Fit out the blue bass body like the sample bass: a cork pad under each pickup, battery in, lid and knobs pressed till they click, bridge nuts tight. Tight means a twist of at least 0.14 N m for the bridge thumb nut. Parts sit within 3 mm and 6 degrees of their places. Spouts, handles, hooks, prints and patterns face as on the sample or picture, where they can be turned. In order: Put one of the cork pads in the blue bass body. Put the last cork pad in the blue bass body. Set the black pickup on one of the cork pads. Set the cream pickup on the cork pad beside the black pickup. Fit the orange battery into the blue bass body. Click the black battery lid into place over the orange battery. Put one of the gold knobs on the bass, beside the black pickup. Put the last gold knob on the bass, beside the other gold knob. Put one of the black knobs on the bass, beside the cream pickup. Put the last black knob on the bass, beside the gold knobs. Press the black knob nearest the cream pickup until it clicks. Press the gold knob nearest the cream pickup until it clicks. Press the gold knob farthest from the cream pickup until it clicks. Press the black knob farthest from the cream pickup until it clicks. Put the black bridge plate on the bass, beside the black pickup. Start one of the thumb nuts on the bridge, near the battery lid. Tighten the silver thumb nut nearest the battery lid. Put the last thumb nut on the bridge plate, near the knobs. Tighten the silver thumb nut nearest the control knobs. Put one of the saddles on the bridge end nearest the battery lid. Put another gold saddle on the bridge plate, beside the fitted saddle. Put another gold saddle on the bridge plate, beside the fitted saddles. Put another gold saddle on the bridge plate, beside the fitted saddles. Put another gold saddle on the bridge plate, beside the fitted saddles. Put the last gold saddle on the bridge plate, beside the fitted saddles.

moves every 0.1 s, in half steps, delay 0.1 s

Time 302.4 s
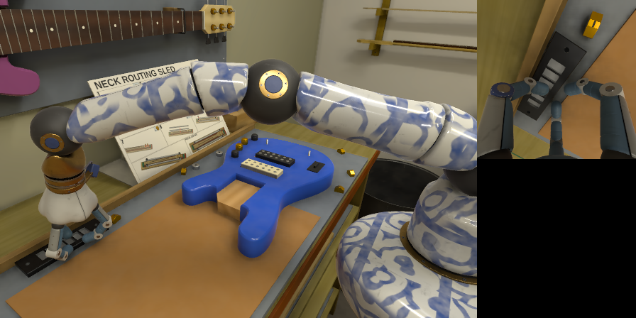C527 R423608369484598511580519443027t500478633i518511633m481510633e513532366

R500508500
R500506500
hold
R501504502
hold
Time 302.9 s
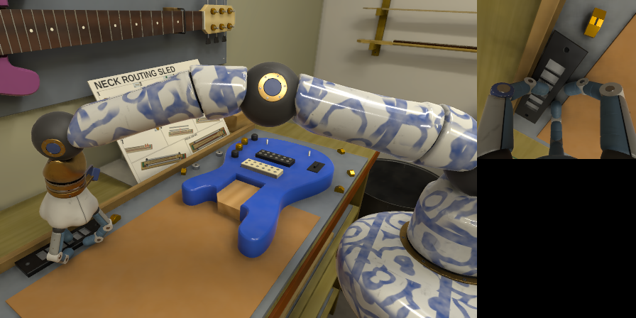C527 R423610369484598511580519443027t500478633i518511633m481510633e513533366

R502504499
hold
R500502500
R500504500
R500506500
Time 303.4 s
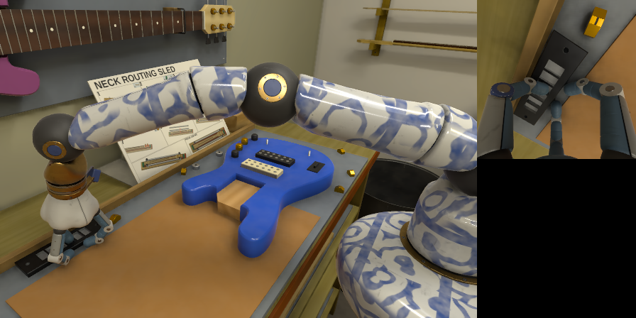C527 R423610369484598512580519443027t500478633i518510632m481510633e513533366

R500500500
hold
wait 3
Ri501501500
R498500501499502498500t500504500i496498500m505498500
R498502501497502497500
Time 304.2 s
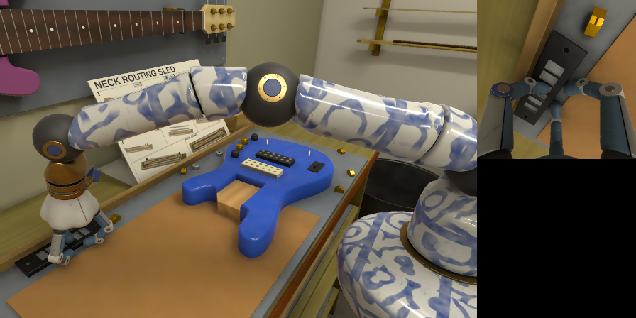C527 R423610369485598511579519442027t500478633i518511633m481510633e513533366

R498502501496500495500t500505500
R501504502495500493500t500504500i496497500m504497500
R500504500496500495500t500504500i496497500m504497500
Rt500501500i495497500m505497500
Rt500499500i495497499m505496499
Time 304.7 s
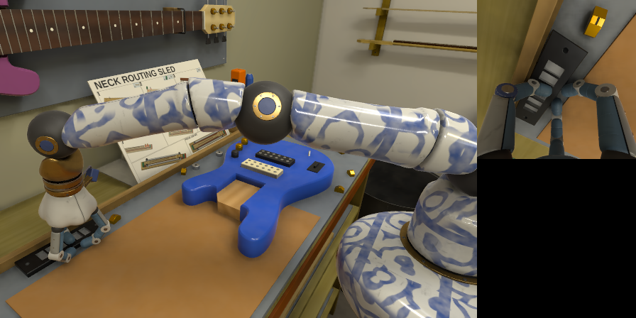C527 R423610369489599508580514441017t500483633i514509633m486509633e511539364

Ri495496499m505496499
Rt500499500i499498499m505496499
Rm505496499
Rm505496499
Rm505496499
Rt500503499i497498498m503497497
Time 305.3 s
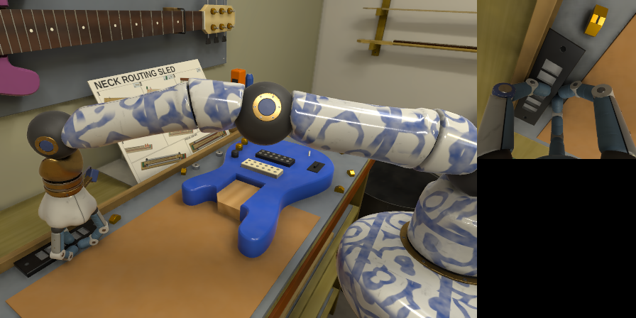C527 R423611369489599508580514441011t500481633i510506633m493506634e511540364

Rt500505498i493496496m505495495
Ri495497497m503496495
Ri496496497m504495496
Rt500505498
R501502502
R501500502
R504498501
R506496498
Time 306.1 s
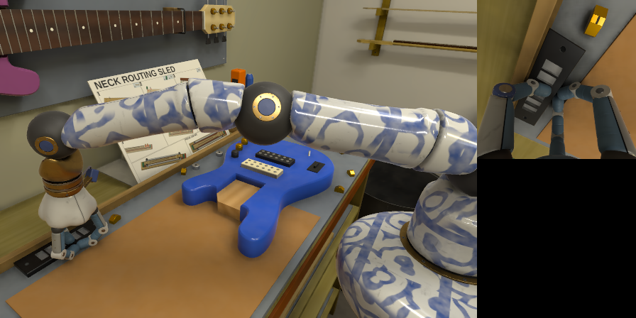C527 R423611369489599508580514442008t500482632i508506632m494506633e511540364

R509494495t500504498i498496498m502495497
R511492494
R509494495
R503496497i496497497m504496496
hold
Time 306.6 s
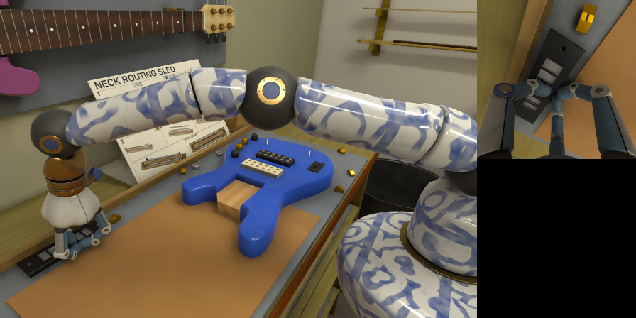C527 R425610368489599508580514441007t500482633i508505632m494505632e512534366

Rt500506497i495496496m505495495
Rt500507497i494496496m506495495
R502496499499500498500t500508496i493495495m507494494
R504494499497500497500
R506496498497500497500t500509495i492495494m508493493
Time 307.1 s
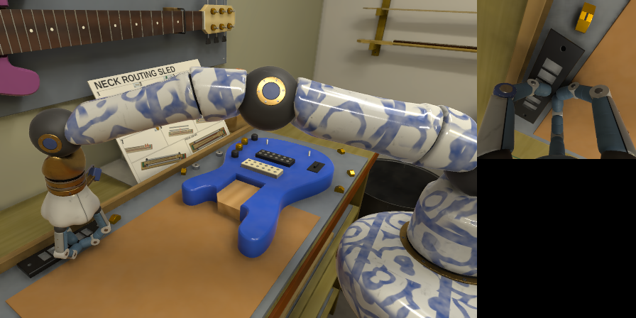C527 R426609368490599508580513441006t500482633i507505631m495505632e512534365

R508496497497500497500
R509496495497500497500t500510494i491494493m509493492
R508498493t500510493i490494492m510492491
R509498495
R509498495
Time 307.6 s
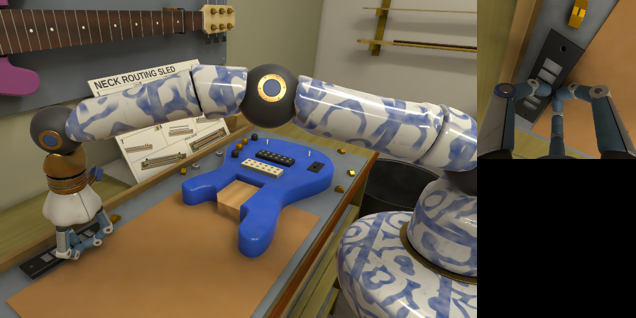C527 R428609366492600505580510441006t500482634i507505631m495505632e513534366

R511498494
R511500494
R507498495
hold
hold
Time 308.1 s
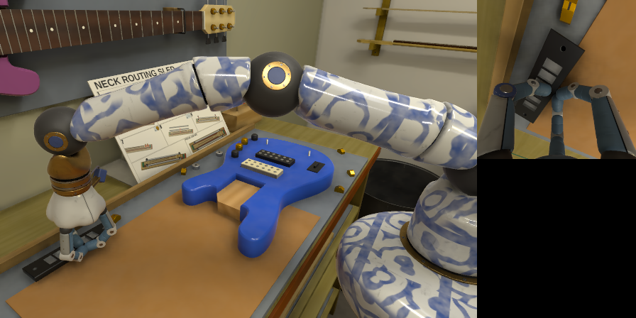C527 R430608365492600505580510441006t500482634i507505631m495505632e514529367

hold
R508500497
R512500493
R517500489
R523500487
R528500490
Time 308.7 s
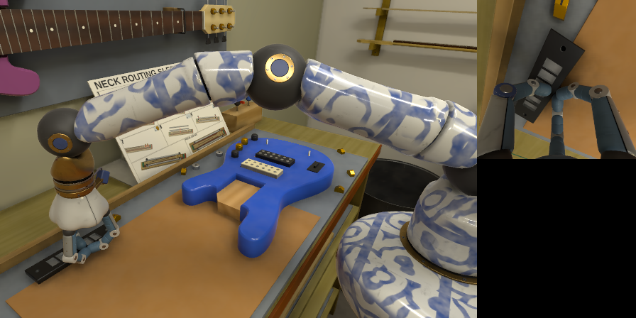C527 R432609364492600505580510441006t500482633i506505631m495505632e515526368

R533500492503500501500
R538500495503500503500
R542500500
R544498505501500502500
R541498507
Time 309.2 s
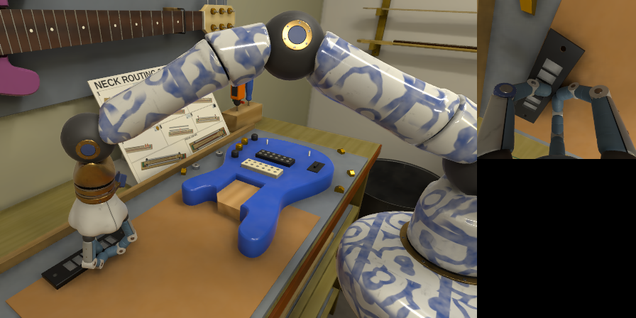C527 R441609362490599507580513441006t500482633i506505631m495505632e521515371

R534500507
R525502506
R517502505
R510502503
R505502502
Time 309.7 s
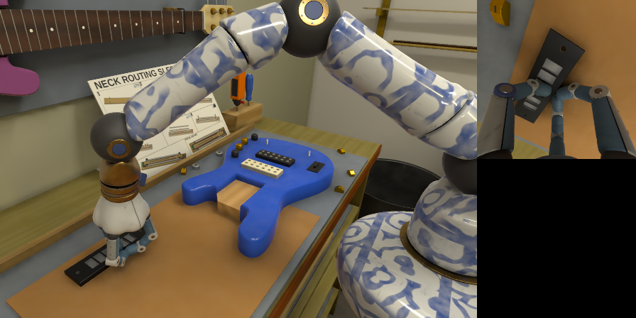C527 R449609363489599508580514442006t500482633i506505631m495505632e525508373

hold
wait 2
R500502500500500500500t500509496i493494495m508493494
Rt500498504i506502504m494501504
Rt500484509i523512511m476512511
R499502498t500476510i529516512m469516511
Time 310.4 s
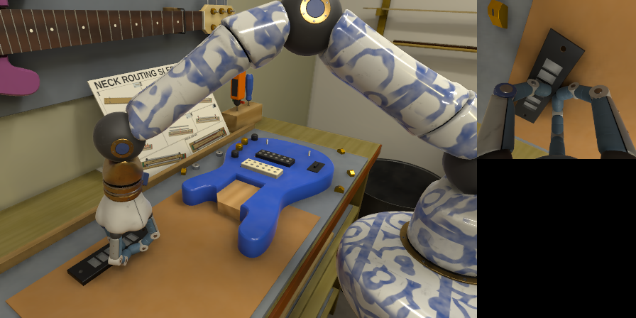C527 R450609364489599508580514442006t500482634i507505632m495505632e526507373

Rt500475507m473515508
Rt500479503i520512505m477513505
Rt500489500i519511505m480511504
Rt500494499i520511504m480511504
Rt500502497i520511504m481511504
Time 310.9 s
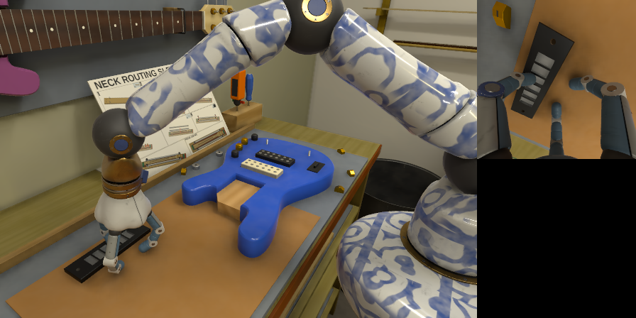C527 R450608364489599508580514441055t500456643i526515640m473516640e526507373

Rt500505500i520511504m482511504
Rt500505502i519511505m483510504
Ri517511504m484510504
Ri516511504
hold
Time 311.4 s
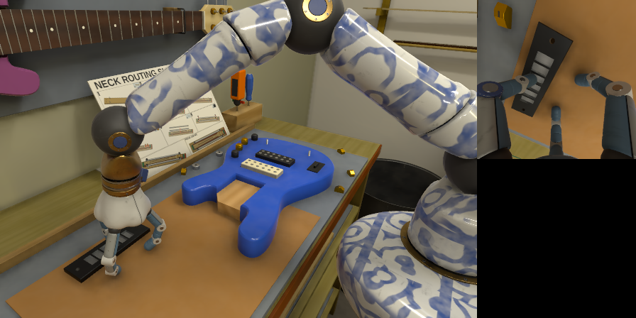C527 R450607364489599507580513441069t500458643i536520643m462521643e526507374

R502520499503500501500m489508502
Rm491507502
Ri512508502
R500520500m494505502
R498518501i509506502m495504502
R499512503m497503502
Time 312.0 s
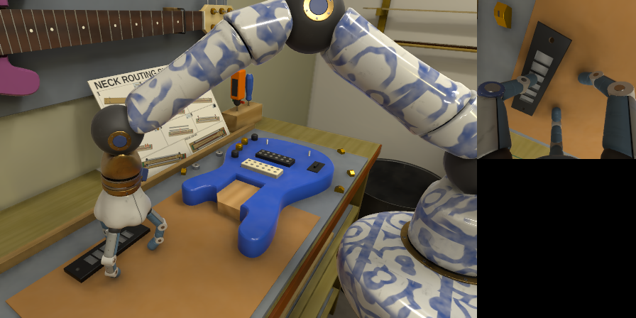C527 R450606363490599507580513441076t500458644i541524644m458524645e526507373

R501506502i506504502m498502501
R501500502i505503502m499501501
R500496500503502501500i503501501m501500500
R498496501501506502500i501500501m503498500
R498494501500516500500i496497499m506496498
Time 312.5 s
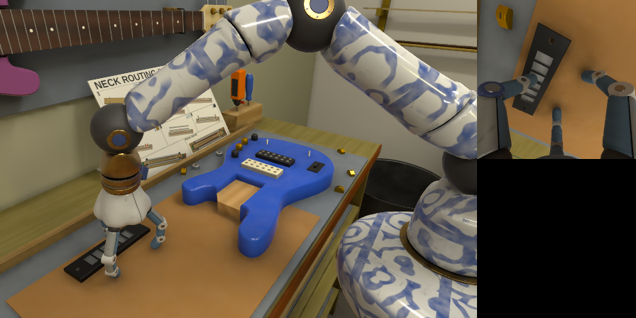C527 R450606363490599508579513440080t500458644i545526646m457526646e527506373

R498490501501532497500i493495498m506496498
R498486501501550497500i493495498
R498484501501564497500i495497498
R497484503503576497500m501499500
R494484506507586495500i498499500
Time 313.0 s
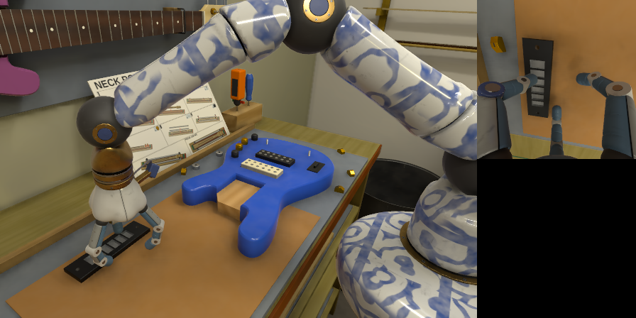C527 R450603364495599511553512416069t500458644i538521644m464522644e525506369

R491486512509590497500
R490490514510590498500
R490494514513582500500
R490496514515574501500
R492496513513562502500
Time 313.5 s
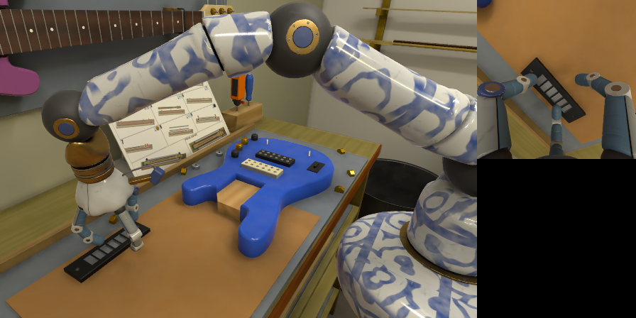C527 R448599367510598518470521407067t500458644i536521644m464521644e519513360

R494498513509546501500
R495500510507528502500
R498500505
R499504503
R501510502
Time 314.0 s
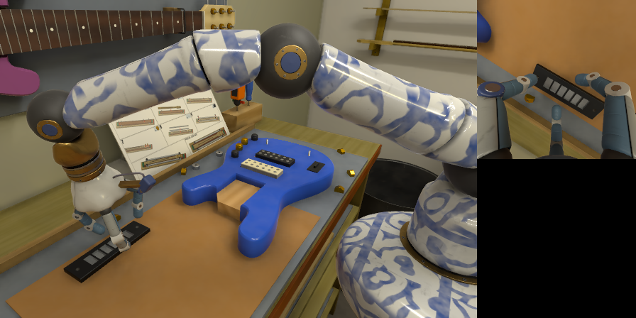C527 R447599370515597521443526422067t500458644i536521644m464521644e516519357

R501514502
R500510500
R500506500
hold
hold
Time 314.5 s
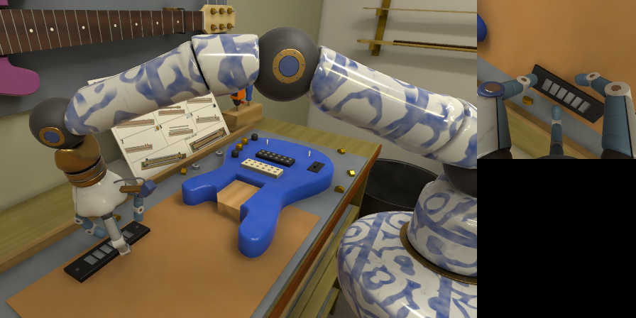C527 R447601370515597521443526422067t500458644i536521644m464521644e516520357

hold
R499500503
R495502504500498500500
R494502506500496500500
R492504507500494500500
R492504507500494500500
R491504505500494500500
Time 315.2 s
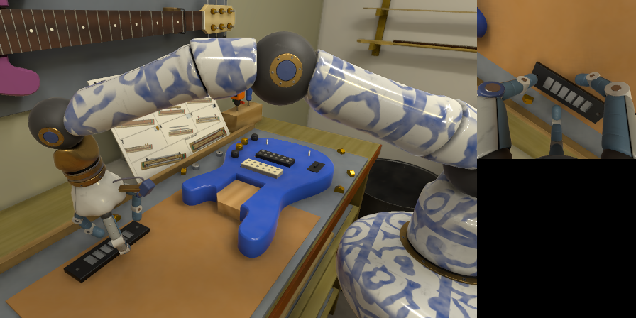C527 R445602371515597521446526420067t500458644i536521644m464521644e515522358

R493504505500496500500
R499506503
R500508500
R500508500
R500508500
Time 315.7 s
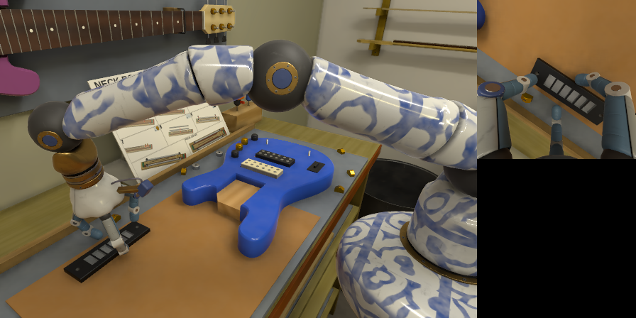C527 R444604372514597522448526419067t500458644i536521644m464521644e514524358

R500508500
R500506500
R500504500
R500504500
R500500500
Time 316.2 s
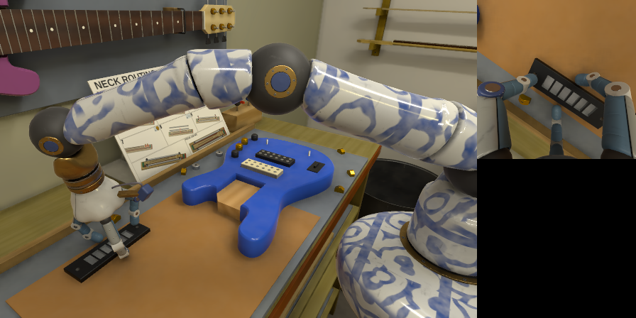C527 R444606372514597522448526419067t500458644i536520644m464521644e514525358

hold
hold
Ri500501500
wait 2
R500504500t500502499i500500499m501499499
R500508500t500506494i495497492m506497492
R500510500t500511490i490494489m510494489
R501510502t500512490i489495490m510495490
R503508501i500501500m499501500
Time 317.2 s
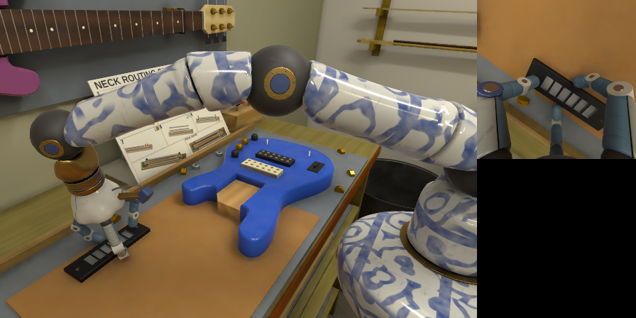C527 R444607372514597522448526419055t500464639i531517638m470518638e514526358

R502506499
R500504500
R500506500t500502500
Rt500505500
Rt500497502i494497498m506497498
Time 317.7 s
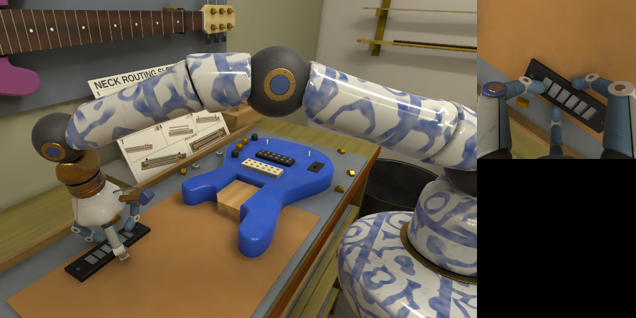C527 R444608372514597522448526419049t500472632i531517637m469517637e513526358

Rt500501500i486493494m514493494
Rt500506497i478489489m522489489
Rt500510494i477489488m523489488
R501496502t500508496i478492489
R500488500t500503499m522494490
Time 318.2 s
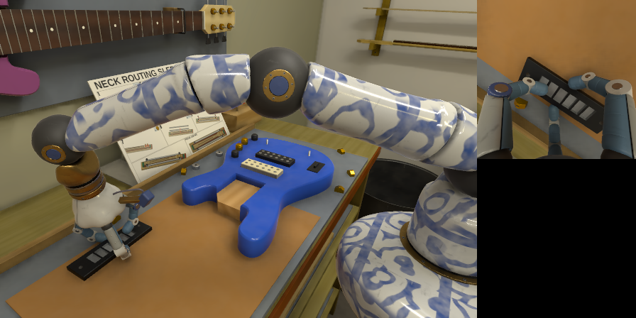C527 R444609372514597522448526419039t500479631i529510635m471510635e513527358

R500480500t500500501i478496490
R500474500
R506460504500504500500
R516446514499512503500
R532438531498522505500
